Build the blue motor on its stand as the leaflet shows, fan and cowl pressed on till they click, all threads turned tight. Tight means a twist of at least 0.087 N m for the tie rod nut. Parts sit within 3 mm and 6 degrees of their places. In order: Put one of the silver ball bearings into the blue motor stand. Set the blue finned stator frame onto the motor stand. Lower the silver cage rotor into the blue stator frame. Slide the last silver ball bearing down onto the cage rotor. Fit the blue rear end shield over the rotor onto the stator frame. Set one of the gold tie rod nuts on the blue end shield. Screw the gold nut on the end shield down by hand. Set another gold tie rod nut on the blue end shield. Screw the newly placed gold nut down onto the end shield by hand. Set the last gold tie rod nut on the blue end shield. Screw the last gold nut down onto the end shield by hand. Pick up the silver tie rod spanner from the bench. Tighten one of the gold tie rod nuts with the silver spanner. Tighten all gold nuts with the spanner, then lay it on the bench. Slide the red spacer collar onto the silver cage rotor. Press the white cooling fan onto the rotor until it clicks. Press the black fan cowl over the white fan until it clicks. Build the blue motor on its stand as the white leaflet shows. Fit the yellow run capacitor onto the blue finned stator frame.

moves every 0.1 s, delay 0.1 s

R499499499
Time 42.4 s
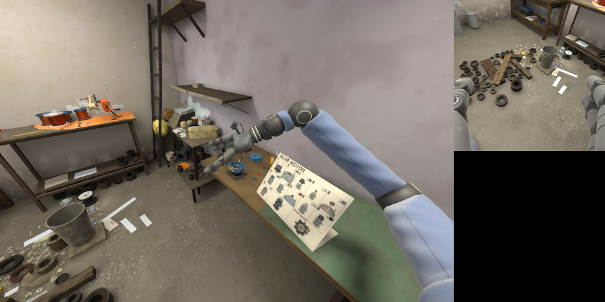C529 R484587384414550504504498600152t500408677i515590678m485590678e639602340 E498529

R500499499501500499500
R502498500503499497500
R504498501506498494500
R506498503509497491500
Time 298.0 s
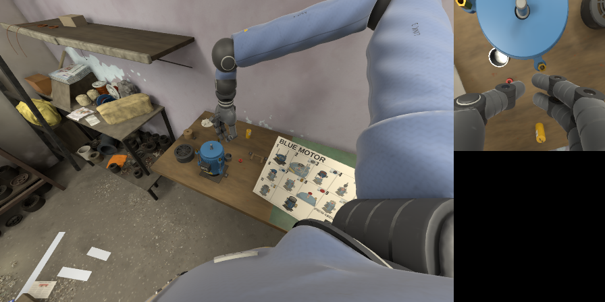C549 R497637385500600500436500577008t500483677i515510676m485516678e598516377 E480549

R477499495i500505502
R481499481i500506502
R490499483
R498498492500500500500
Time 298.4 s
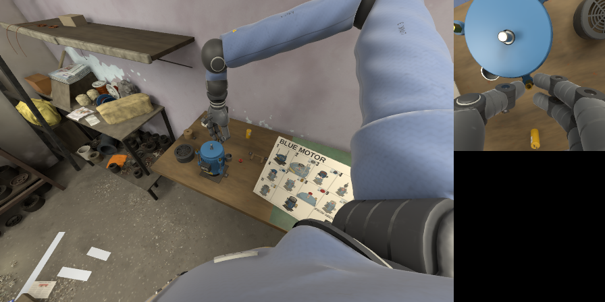C549 R490637381500600500436500577010t500483677i515515678m485516678e591516379 E480549

hold
R500499499
Rt500499500i500501501e501499499
Rt500489504i500511504m500511504
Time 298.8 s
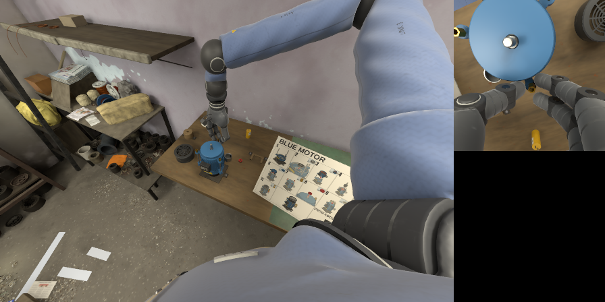C549 R490637381500600500436500577011t500483677i515516678m485516678e591515379 E480549

Rt500467507i500535507m500535507
Rt500446505i500552504m500558504
Rt500440497i500561496m500560496
Rt500455493i500543493m500542493
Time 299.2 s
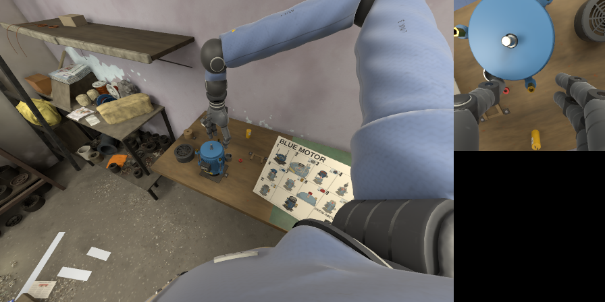C549 R490637381500600500436500577114t500432683i515567684m485570684e591515379 E480549

Rt500475493
hold
Rt500498499m500502499
R500499499500499500500t500504500i500497500m500496500
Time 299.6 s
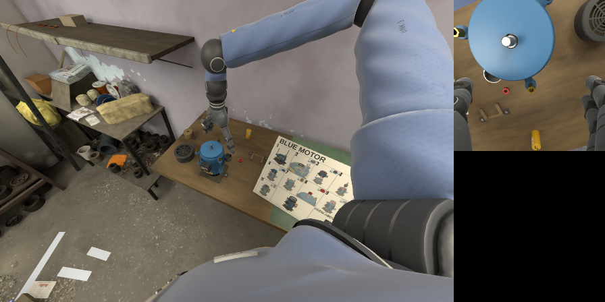C549 R490637381500600500436500577152t500408677i515590678m485590679e591515379 E480549

R505500503500494500500t500512500i500488500m500488500
R512501508500489500500t500511500
R521503513500482500500t500510499i500490499m500491499
R528505517501475500500t500508499i500490499m500491499e526504492
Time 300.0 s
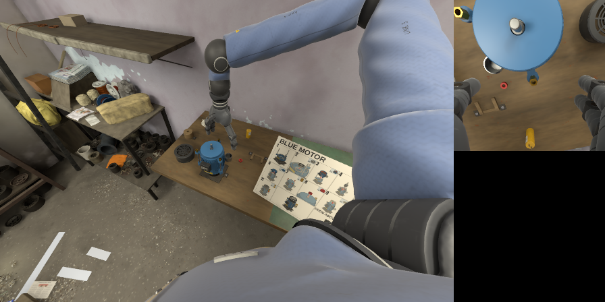C549 R495638385500600499424501565134t500421677i515577678m485577679e596516378 E480549

R533506521501471500500t500506499i500489499m500490499e529503490
R535505523501469500500t500506500i500488500m500489500e530505489
R536506524500468499500t500507500i500487500m500488500e529505489
R537507524501467499500t500508500i500487500m500488500e527506489
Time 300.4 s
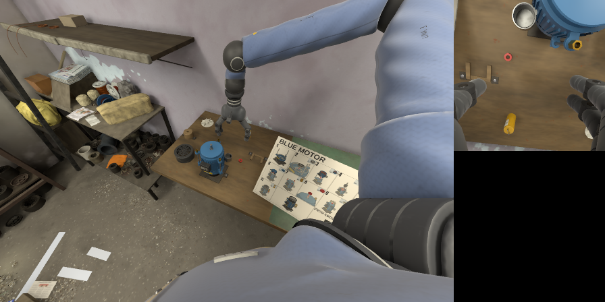C549 R510642395500600499403500524112t500429677i515562678m485564678e609517373 E480549

R536507524501467499500t500508500i500487500m500488500e526506489
R536506524501467499500t500508500i500487499m500488500e525506489
R537506523501467499500t500509500i500488493m500488497e522505489
R537506523501467500500t500509500i500488488m500488492e523505488
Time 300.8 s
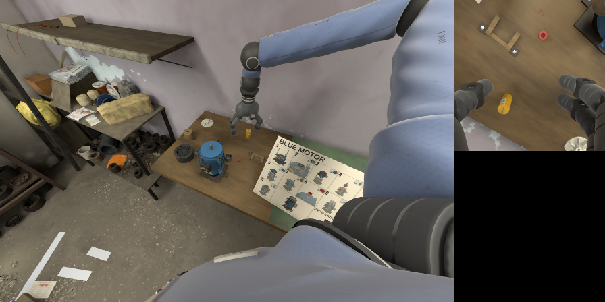C549 R527645406500600500403500474086t500439677i515546676m485549677e619519367 E480549

R536506521501467500500t500510500i500487484m500487485e520505489
R536506517501467499500t500509500i500489489m500488485e519508490
R536506511501467499500t500512493i500489494m500489490e526519488
R537507503501467499500t500512488i500491499m500490496e530521485
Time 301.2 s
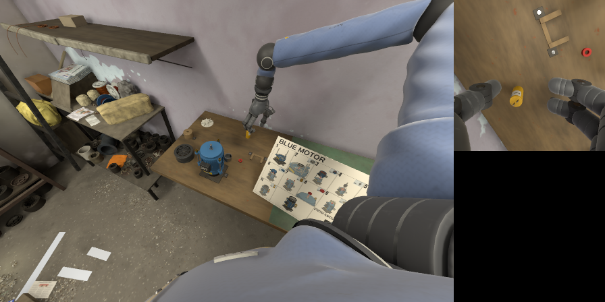C549 R543649414499600500428499430057t500452675i515531660m485532661e630523362 E480549

R538507494501468499500t500512484i500495499m500494499e529513482
R536506486501468499500t500512488i500496500m500495500e529508479
R536506479500467499500t500509494m500496500e533510475
R536507475500467500500t500507498e536521472
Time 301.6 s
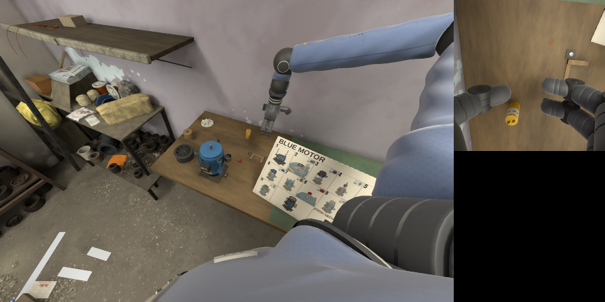C549 R560653409500600500471500404034t500468659i515524660m485525660e643528352 E480549

R537507475500467500500t500505500e537528470
R537508474500467499500t500506500
R537507475500467499500t500504499i500499499
R536507475500468499500t500502500i500499500
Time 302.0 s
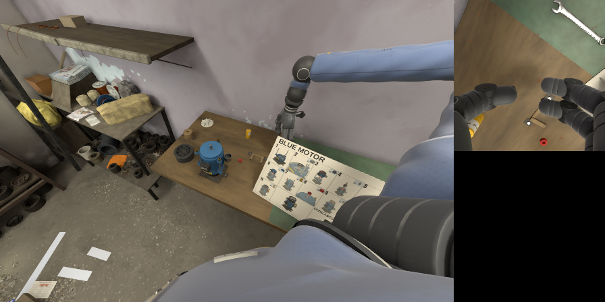C549 R576657399499600500520500402027t500474658i515523660m485523660e659539338 E480549

R536507474500468499500t500501499i500498499m500498499
R536508474500467499500t500500501i500500501m500500501
R535509475500467499500i500501500m500501500
R533510477500468499500m500501500e524530463
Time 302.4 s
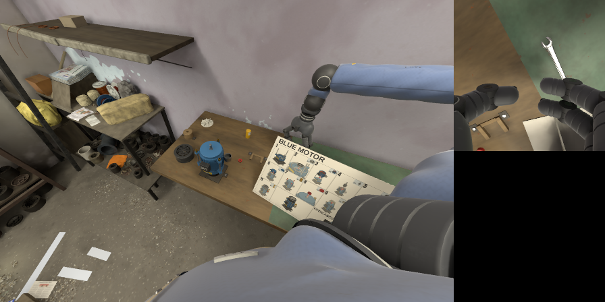C549 R592661388499600500565501424026t500475659i515523660m485523660e672550321 E480549

R527512481500471499500
R519514486500475499500
R509513493500481499500
R504511497500488499500
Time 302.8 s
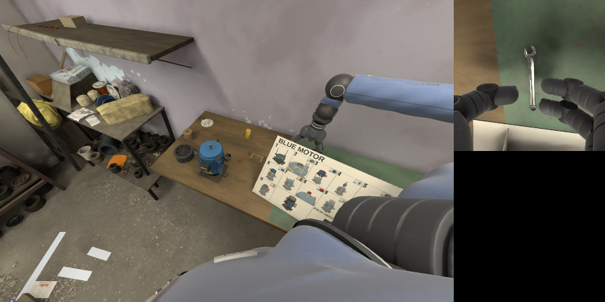C549 R601667382500600500588500453026t500475659i515524660m485523660e677557311 E480549

R501505498500494500500
hold
hold
R499498499
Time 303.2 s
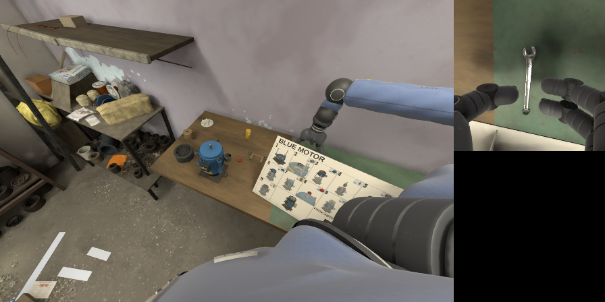C549 R601668382499600500591500458026t500475659i515524660m485523660e677558311 E480549

hold
hold
R499507499
R499516499
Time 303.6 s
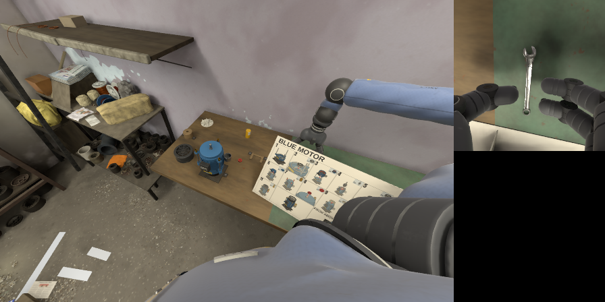C549 R601670382500600500591500458026t500475659i515524660m485523660e677558311 E480549

R499524499
R499527500501500499500
R499523499
R499516499
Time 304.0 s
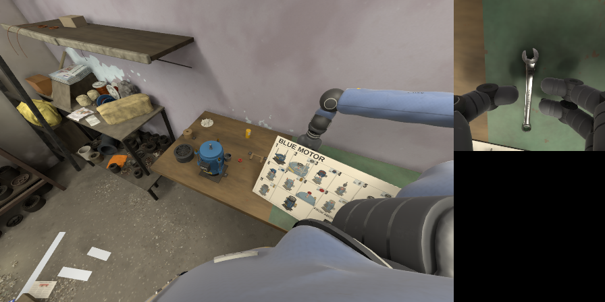C549 R601681382501600500591499458026t500475659i515524660m485523660e675557315 E480549

R500507499
hold
hold
hold
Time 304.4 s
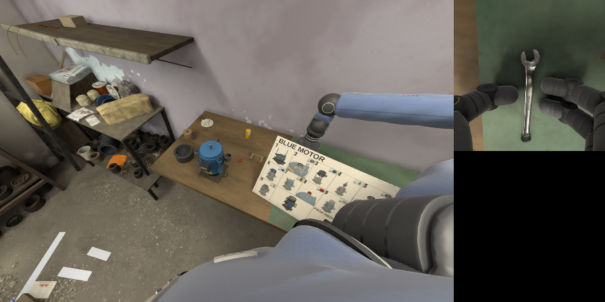C549 R601684382500600500591500458026t500475659i515524660m485523660e675558315 E480549

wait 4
R499500499
R499502499
R500498499
hold
hold
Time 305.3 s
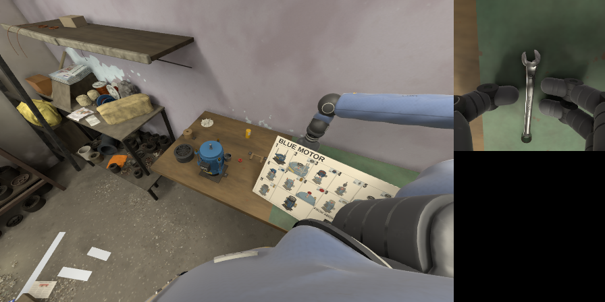C549 R601683382500600500591500458026t500475659i515524660m485524660e675558315 E480549

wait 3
R499499498t500502499i500499500m500499500
Rt500506500i500496501m500496501
Rt500505500
R500498499t500504500i500495500m500495500
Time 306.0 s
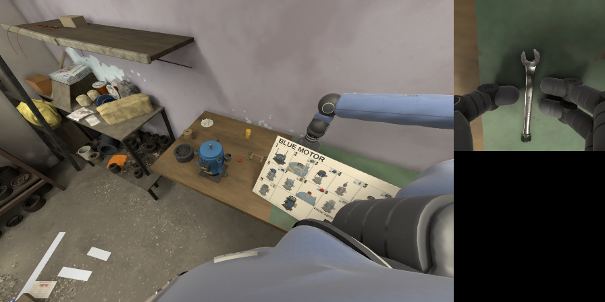C549 R601684382500600500591500458021t500478659i515522660m485522660e675558315 E480549

R500499499t500503500i500495500m500495500
Ri500495500m500495500
Rt500503500i500495500m500495500
Rt500503500i500495500m500495500
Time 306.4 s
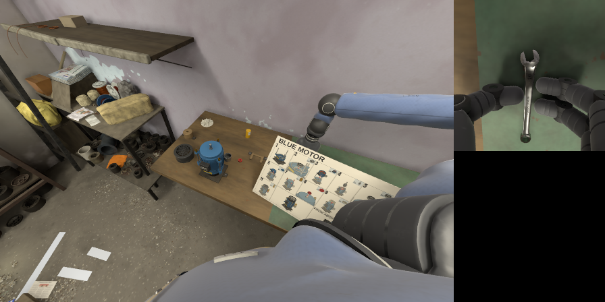C549 R601684382500600500591500458012t500482659i515516660m485516660e675558315 E480549

R499500499t500504500i500495500m500495500
Rt500504500i500495500m500495500
Rt500499500i500499500m500495500
Rt500500499i500498499m500499499
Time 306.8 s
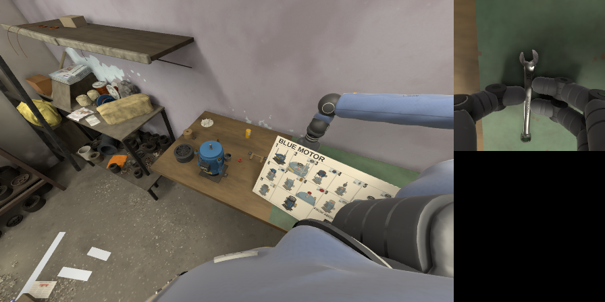C549 R601684382501600500591500458005t500485659i515512661m485512660e675558315 E480549

Rt500502498i500497498m500499498
R499499499i500498499
Rt500504499i500497499m500498500
Rt500503499
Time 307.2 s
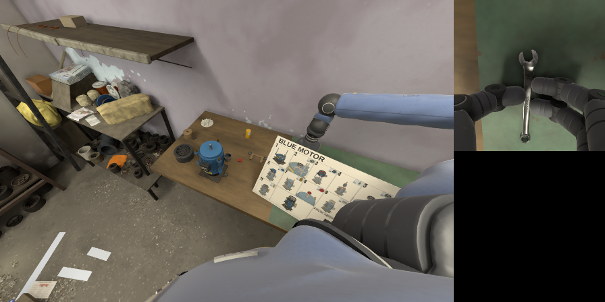C549 R601684382500600500591500458004t500484658i515511660m485511659e675558315 E480549

hold
hold
R499496499
R500494498
R500493498
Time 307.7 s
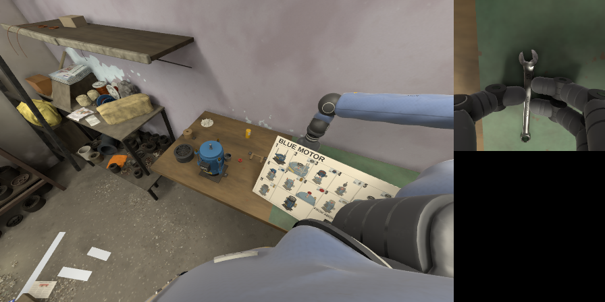C549 R601683382500600500591500458004t500485659i515511660m485511660e675558315 E480549

R499492499
R499493499
hold
hold
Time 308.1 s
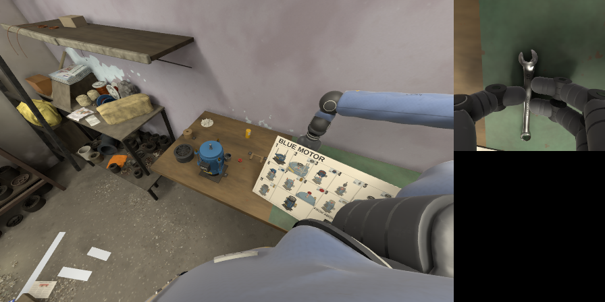C549 R601681382500600500591500458004t500485659i515511660m485511660e676558314 E480549

hold
R499489499
R498479499
R491471503500501500500
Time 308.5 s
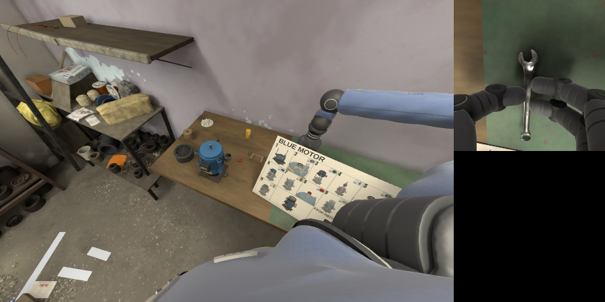C549 R601677382500600501591500458004t500485659i515511660m485511660e676558313 E480549

R483468509500503500500
R470472519499504500500
R460479526499503500500
R456483529500503500500
